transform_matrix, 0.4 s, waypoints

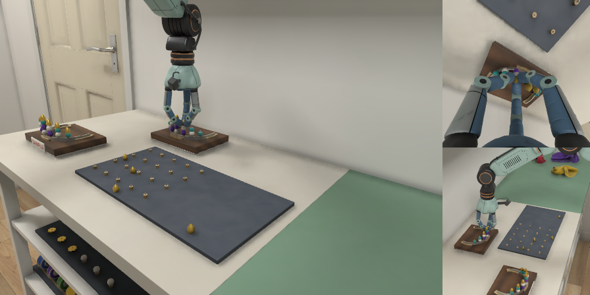R 613 179 75, 2 0 -100, -4 100 0, 5, tips 0 -11 145, 10 5 144, -8 6 145. Base. Camera 57 -415 303, 72 60 -35, 65 -76 4
matrix: -0.999 -0.044 0.017 0.613 -0.044 0.999 0.004 0.179 -0.017 0.003 -1.000 0.075; gripper: 0.005; thumb: 0.000 -0.011 0.145; index: 0.010 0.005 0.144; middle: -0.008 0.006 0.145
base: 0.000 0.000 0.000

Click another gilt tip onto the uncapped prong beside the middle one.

matrix: -0.999 -0.044 0.013 0.613 -0.044 0.999 0.003 0.179 -0.013 0.003 -1.000 0.074; gripper: 0.000; thumb: 0.000 -0.006 0.142; index: 0.005 0.002 0.142; middle: -0.003 0.001 0.142
